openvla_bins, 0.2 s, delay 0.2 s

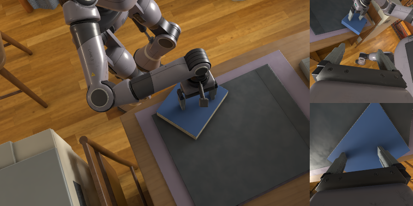R 140 -10 1061, 11 49 86, -94 33 -7, 94. L 238 -395 1030, -40 88 26, -91 -39 -9, 94. Camera 1783, -8 -41 -91

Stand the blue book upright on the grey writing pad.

122 113 137 127 143 151 255 128 128 128 128 128 128 255
